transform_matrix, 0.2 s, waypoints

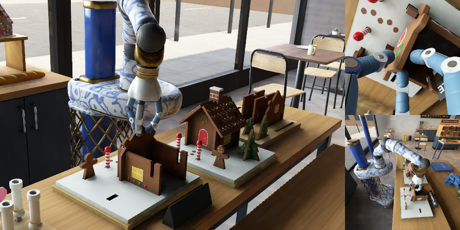R 466 -412 161, -9 -1 -100, 100 1 -9, 25, tips 0 -20 146, 17 10 146, -18 10 147. Base. Camera 1176 -1193 573, -58 75 -33, 78 63 6
matrix: -0.015 0.996 -0.088 0.466 1.000 0.015 -0.006 -0.412 -0.005 -0.088 -0.996 0.161; gripper: 0.025; thumb: 0.000 -0.020 0.146; index: 0.017 0.010 0.146; middle: -0.018 0.010 0.147
base: 0.000 0.000 0.000

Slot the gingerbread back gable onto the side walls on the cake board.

matrix: -0.016 0.996 -0.088 0.466 1.000 0.015 -0.005 -0.410 -0.004 -0.089 -0.996 0.188; gripper: 0.030; thumb: 0.000 -0.024 0.146; index: 0.020 0.011 0.146; middle: -0.020 0.011 0.147
